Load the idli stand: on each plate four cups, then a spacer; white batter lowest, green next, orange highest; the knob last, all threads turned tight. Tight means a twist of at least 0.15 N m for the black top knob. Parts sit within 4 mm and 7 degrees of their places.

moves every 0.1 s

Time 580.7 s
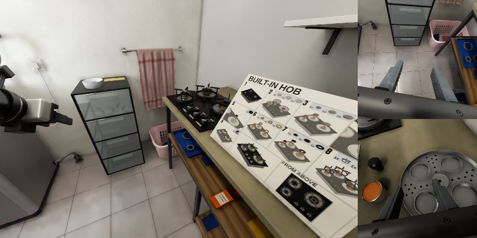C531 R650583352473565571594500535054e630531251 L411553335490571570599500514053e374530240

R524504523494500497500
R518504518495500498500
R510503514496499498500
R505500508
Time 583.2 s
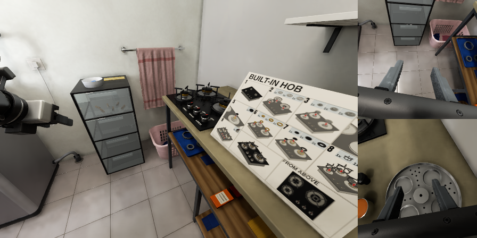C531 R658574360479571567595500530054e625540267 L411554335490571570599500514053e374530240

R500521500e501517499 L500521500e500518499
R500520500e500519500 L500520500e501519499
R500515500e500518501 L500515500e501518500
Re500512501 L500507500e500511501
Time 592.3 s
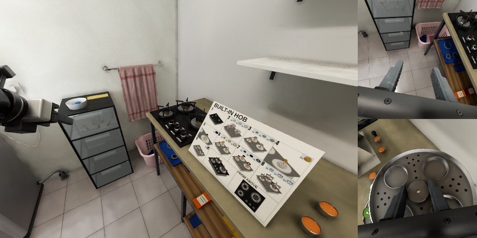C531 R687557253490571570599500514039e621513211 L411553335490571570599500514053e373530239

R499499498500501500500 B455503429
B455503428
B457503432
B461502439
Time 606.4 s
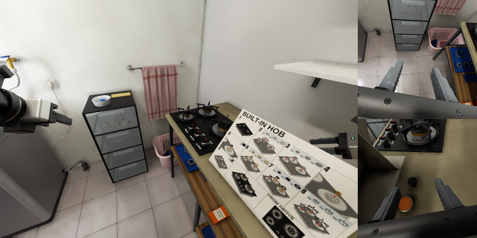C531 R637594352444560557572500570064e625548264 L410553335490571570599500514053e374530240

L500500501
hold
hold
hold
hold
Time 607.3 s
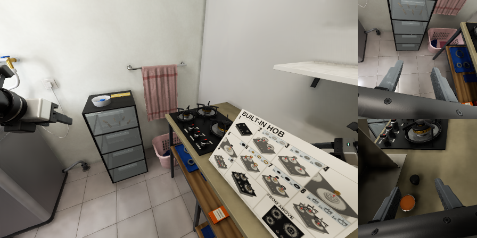C531 R633600350444558559572500569064e626548260 L411553335490571570599500514053e374530240

R477537487502501502500
R479534488502501502500
R483527490
R488519493501500501500
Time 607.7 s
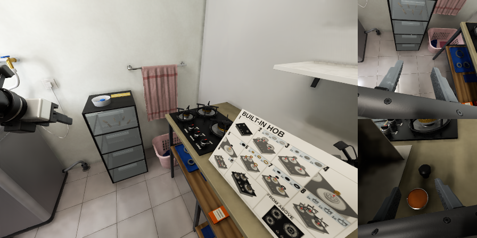C531 R624615345443555561573500568064e627549255 L411553335490571570599500514053e374530240

R494509496
hold
hold
hold
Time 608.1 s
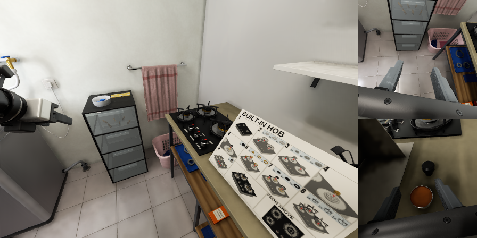C531 R623617344443555561573500568064e627550255 L411553335490571570599500514053e374530240

R500506501
R500512501
R500516501
R500517501
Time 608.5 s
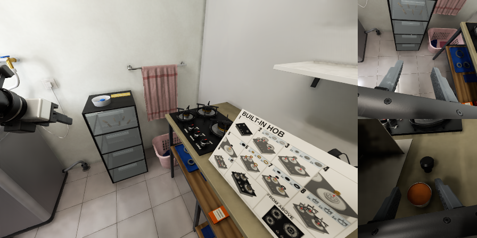C531 R623622345443555561573500568064e626554256 L411553335490571570599500514053e374530240

R500516500
R500512500
R500506500
hold
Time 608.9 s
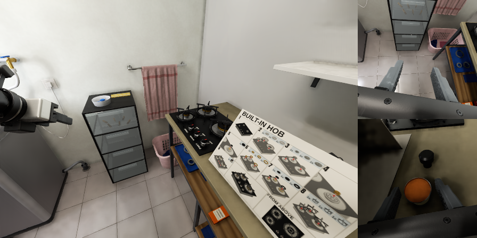C531 R623626345443555561573500568064e624559258 L411553335490571570599500514053e374530240

hold
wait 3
R500500500500500500460
R500500500500500500460
R500500500500500500460
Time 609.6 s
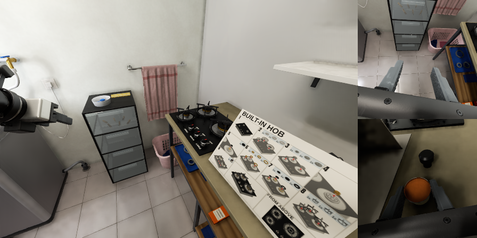C531 R623626345443555561573500568046e624558257 L411553335490571570599500514053e374530240

R500500500500500500490
R500497500500500500490
R500490500500500500490
R500481501
R499474503
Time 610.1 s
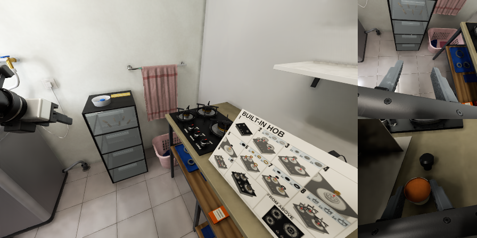C531 R623622345443555561573500568046e625555256 L411553335490571570599500514053e374530240

R497466506500498500500
R496459509500497500500
R496455510500497500500
R495455510500497500500
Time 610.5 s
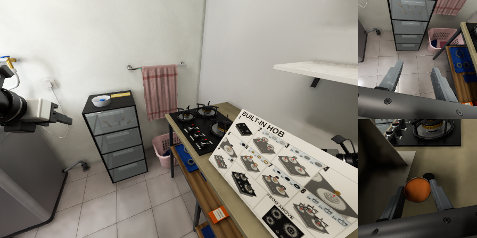C531 R622606348441555559571500571046e628545255 L411553335490571570599500514053e374530240

R495460509500497501500
R496466507500497501500
R498474506
R498482504501498500500
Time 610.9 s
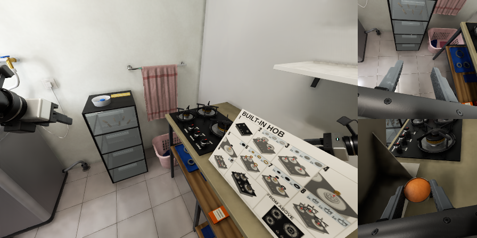C531 R620591351439555557568501573046e629541255 L411553335490571570599500514053e374530240

R499489503
hold
R500499500
hold
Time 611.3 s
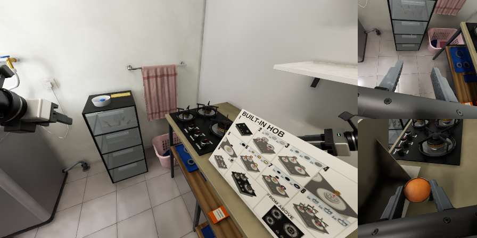C531 R620588352438554556567500574046e629540256 L411553335490571570599500514053e374530240

hold
B500500498
B500500491
B500500482
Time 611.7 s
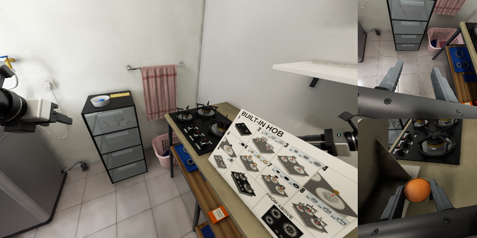C531 R620588352438554556567500574046e629540256 L411553335490571570599500514053e374530240

B500500472
R501500499 L501500501 B500500463
B500500455
B500500447
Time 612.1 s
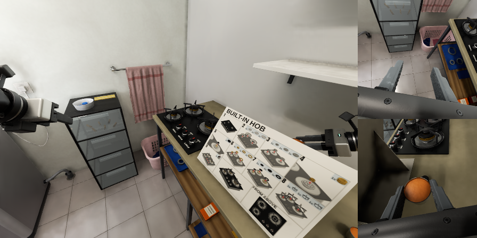C531 R620588352438554556567500574046e629540255 L411553335490571570599500514053e374530240

B500500440
R501500500 L501500500 B500500433
B500500428
B500500424
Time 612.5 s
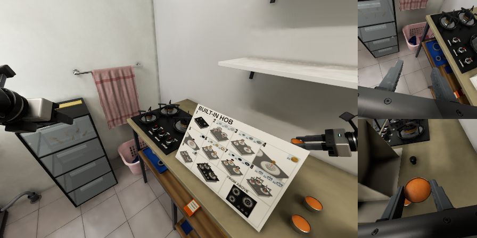C531 R620588352438554556567500574046e629540255 L411553335490571570599500514053e374530241

R500500499 B500500421
B500500418
B500500417
B500500417
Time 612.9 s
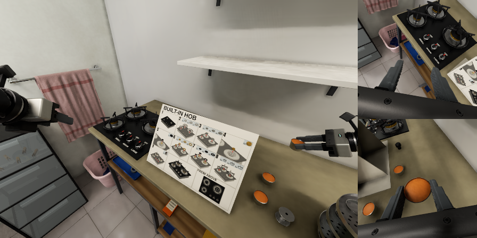C531 R620588351438554556567500574046e629540255 L411553335490571570599500514053e374530241

B500500419
B500500421
B500500424
B500500429
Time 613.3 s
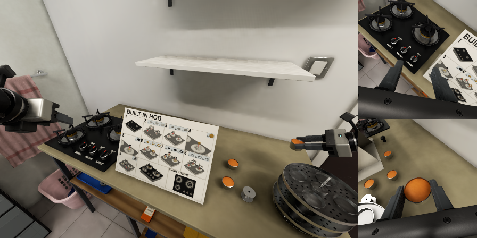C531 R620588351438554556567500574046e629540255 L411553335490571570599500514053e374530241

B500500435
B500500441
B500500448
R499500501 B500500456
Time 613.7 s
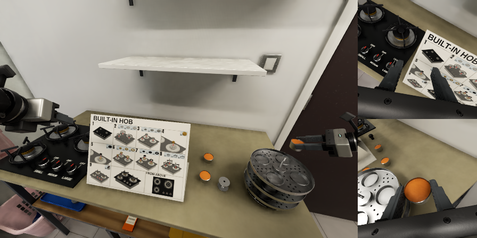C531 R620588351438554556567500574046e629540255 L411553335490571570599500514053e374530241

B500500465
L499500499 B500500474
B500500483
R498499501 L498500499
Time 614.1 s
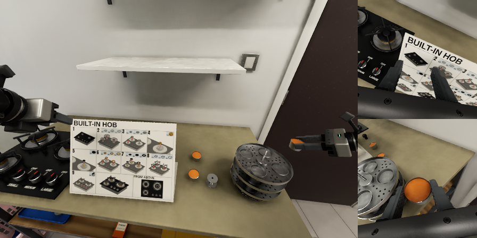C531 R620588352438554556567500574046e629540256 L411553335490571570599500514053e374530240

hold
hold
hold
hold
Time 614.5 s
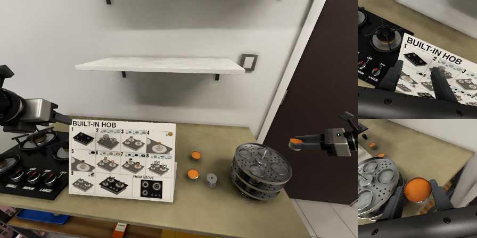C531 R619588352438554556567500574046e629540256 L410553335490571570599500514053e374530240

R495499496500498500500
R489497491500497500500
R482495486500495500500
R477495482500493500500
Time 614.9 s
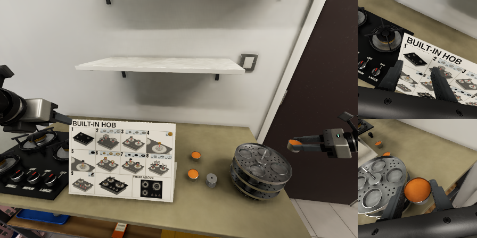C531 R614587348435554553563500578046e629536253 L410553335490571570599500514053e374530240

R471496478500491500500
R467497474500489500500
R465500472500489500500
R467503473500490500500
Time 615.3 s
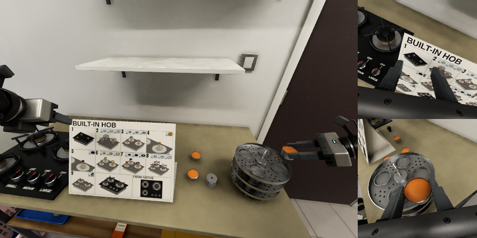C531 R600586337428555543551500586046e630525250 L410553335490571570599500514053e374530240

R472505477500491501500
R477505482500492501500
R483504487500494500500
R488503491500496500500
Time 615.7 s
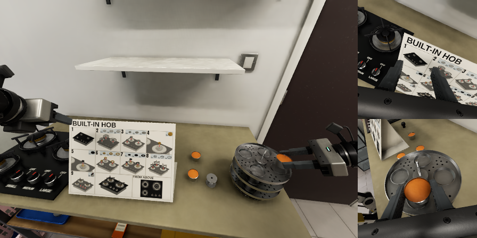C531 R591588330424554535542500591046e629521249 L410553335490571570599500514053e374530240

R494501495
hold
hold
hold
R500505500
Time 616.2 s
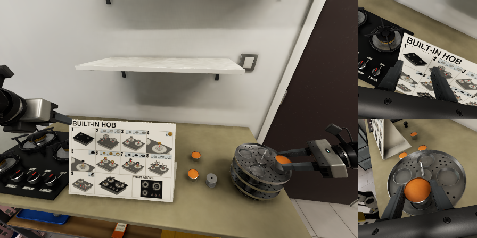C531 R590589329423554535541500591046e629521248 L410553335490571570599500514053e374530240

R500509500
R500511500
R501510500
hold
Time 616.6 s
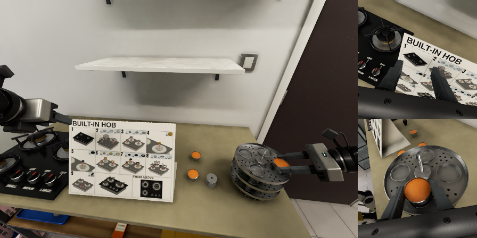C531 R590593329423554535541500591046e630524249 L410553335490571570599500514053e374530240

R500502500500500500511
hold
hold
hold
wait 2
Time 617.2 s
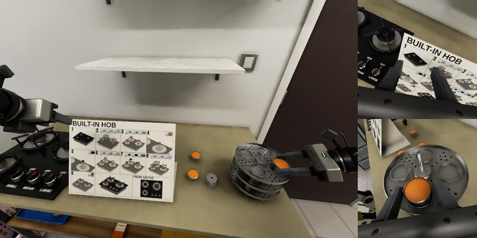C531 R590593329423554535541500591057e630524249 L410553335490571570599500514053e374530240

R500491500
R498484502
R491484507500500499500
R483490512499500498507
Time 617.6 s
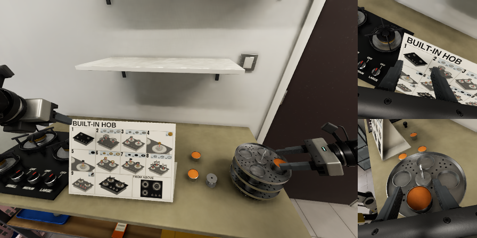C531 R587588331424555534541500591057e630522249 L410553335490571570599500514053e374530240

R471495518498500498500
R462497524498500497500
R456498527499500497500
R454498527499501497500
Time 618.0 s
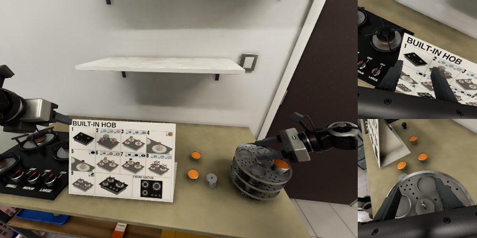C531 R571586341426559533540500591064e629535253 L410553335490571570599500514053e374530240

R452500526499502497500
R451503526499502496500
R450510524499501497500
R451515523499501497500
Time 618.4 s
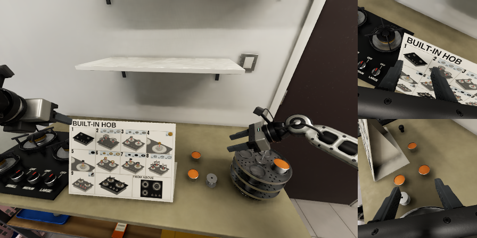C531 R550589351429562533542500591064e621556266 L410553335490571570599500514053e374530240

R452518521499501497500
R452519521499501498500
R452520520499501498500
R452521520499501498500
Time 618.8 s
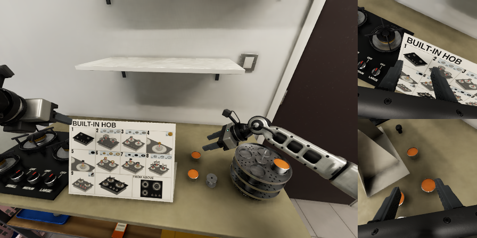C531 R529597360431565532543500590064e608566281 L410553335490571570599500514053e374530240

R452521520499501498500
R452521520499501498500
R453521520499501498500
R453521520499501497500
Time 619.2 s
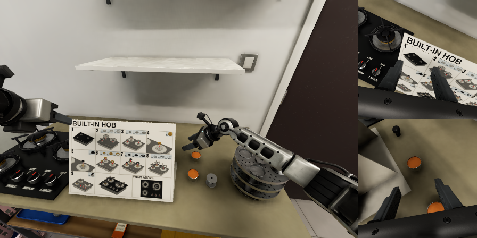C531 R508606369434568532543501590064e590572292 L410553335490571570599500514053e374530240

R453521520
R453521519500501498500
R458521517499501498500
R463518516
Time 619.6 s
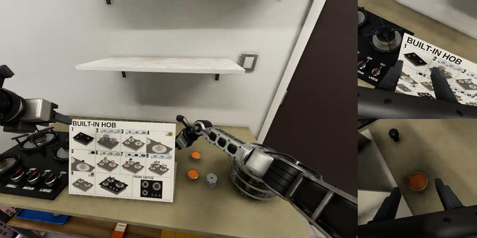C531 R488614377436570531544500590064e568572300 L410553335490571570599500514053e374530240

R473514512500501499500
R483509508500501499500
R493505504
hold
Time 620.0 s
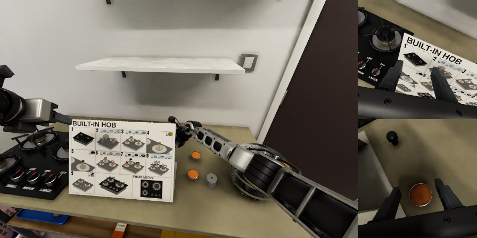C531 R482617379437571531545500590064e556570303 L410553335490571570599500514053e374530240

hold
hold
hold
R500506500
R500512500
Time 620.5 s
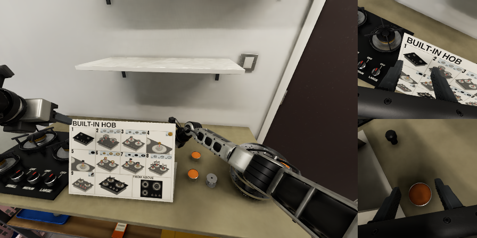C531 R482619379437571532545500589064e556570302 L410553335490571570599500514053e374530240

R500516500
R500517500
R500516500
R500512500
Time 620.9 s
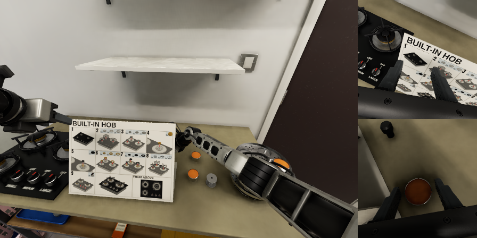C531 R482626380437571532545500589064e553572301 L410553335490571570599500514053e374530240

R500507499
hold
hold
hold
R501500501500500500460
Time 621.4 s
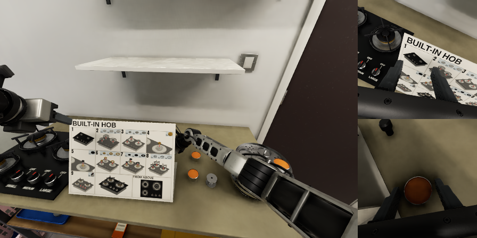C531 R482627379437571532545500589064e552572301 L410553335490571570599500514053e374530240

R500500501500500500460
R500500500500500500460
R500499500500500500490
R500496500500500500490
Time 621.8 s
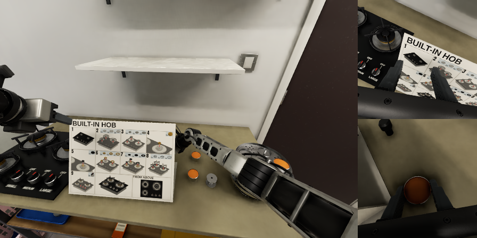C531 R482627379437571531545500589046e552572301 L410553335490571570599500514053e374530240

R500489500500500500490
R503484499
R509483497
R517484493
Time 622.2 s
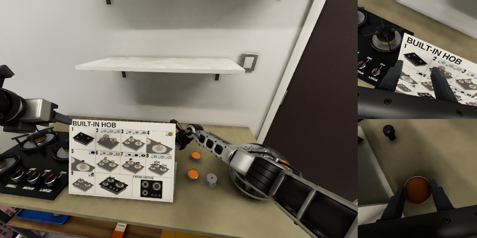C531 R484620379437571532545500589046e557572302 L410553335490571570599500514053e374530240

R525485490
R532483487
R538479485500499500500
R543478483
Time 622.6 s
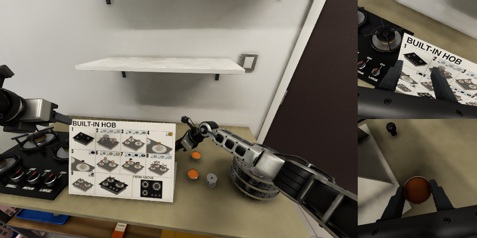C531 R499612373437571532544499590046e575572299 L410553335490571570599500514053e374530240

R545477483
R545476483499499501500
R544475483
R545475483500499500500
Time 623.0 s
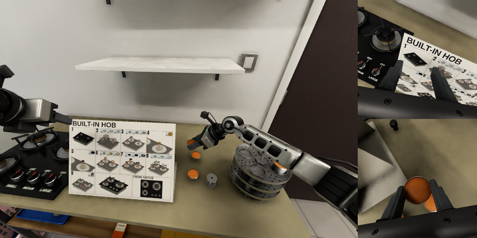C531 R518602365437571531544500590046e594569292 L410553335490571570599500514053e374530240

R545475482500499500500
R545475482500498500500
R545475483
R545477483
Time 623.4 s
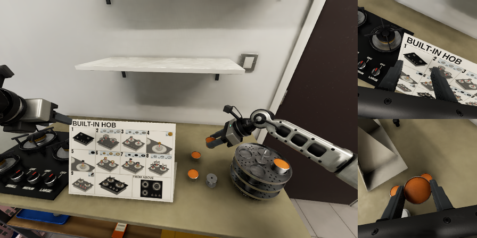C531 R537592358436571530542499591046e609562282 L410553335490571570599500514053e374530240

R547480482
R547486483500499501500
R546495484
R541501487500499500500
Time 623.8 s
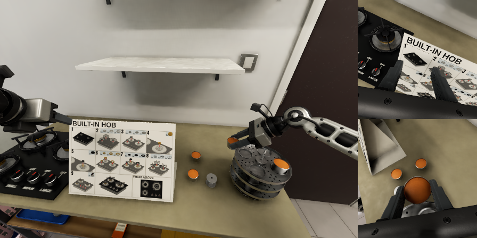C531 R557587350436571530542500591046e621554270 L410553335490571570599500514053e374530240

R534504489
R526505492
R519504494
R512502497
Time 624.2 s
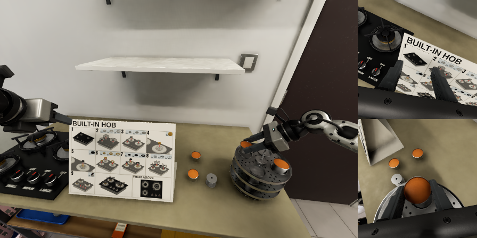C531 R567589347436571529541500591046e625548263 L410553335490571570599500514053e374530240

R505501499
hold
hold
hold
R499504500
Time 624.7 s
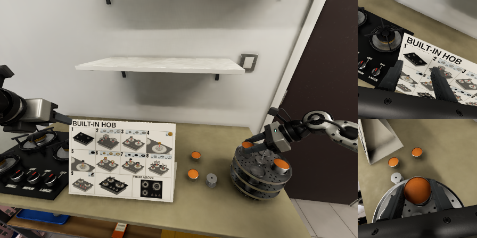C531 R568589347436571529541500591046e625548262 L410553335490571570599500514053e374530240

R499509500
R500511500
R500510500
hold
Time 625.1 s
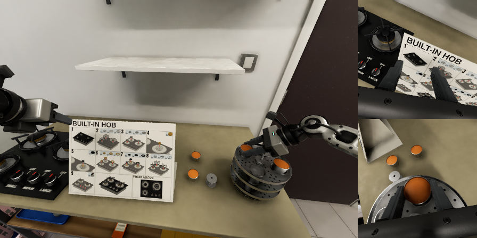C531 R568594347436571529541500591046e625549262 L410553335490571570599500514053e374530240

R500502500500500500511
hold
hold
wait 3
R500492500
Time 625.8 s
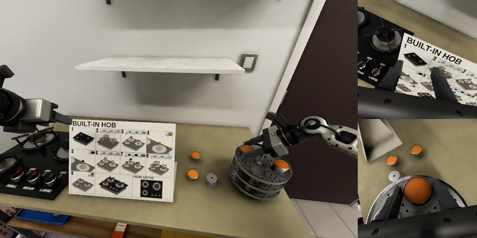C531 R568594347436571529541500591057e625549262 L410553335490571570599500514053e374530240

R498486501
R492487504499502499500
R485495507499505498500
R476504512498508497500
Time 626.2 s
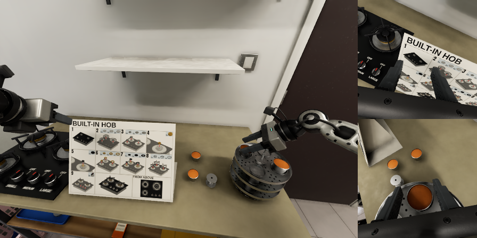C531 R565589349438572531544500590057e624550264 L410553335490571570599500514053e374530240

R468510517497511496507
R462516520497513495500
R459521521497514494500
R459525521496515494500
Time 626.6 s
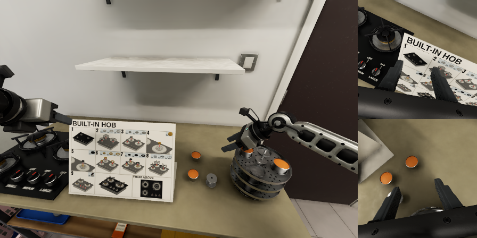C531 R549596356449578537559500581064e616558275 L410553335490571570599500514053e374530240

R460528520496515495500
R462531519496515495500
R464532518495515495500
R467530516495513496500
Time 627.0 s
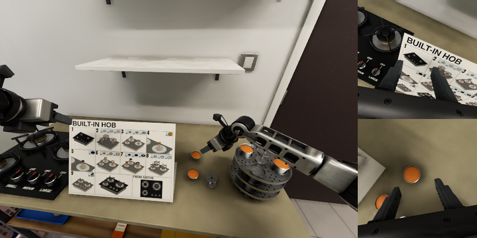C531 R533609365464584541575500566064e600567288 L410553335490571570599500514053e374530240

R472526514497511497500
R480520510498509498500
R487512507498506498500
R494506503499503499500
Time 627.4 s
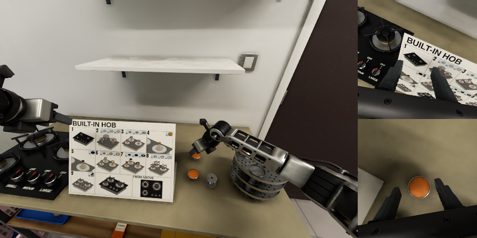C531 R523617369472587542583500556064e588571294 L410553335490571570599500514053e374530240

hold
hold
hold
hold
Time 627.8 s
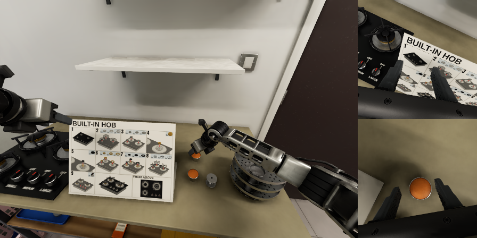C531 R523618370473587542584500555064e587572294 L410553335490571570599500514053e374530240

R500505501
R500511503
R500516503
R501518502
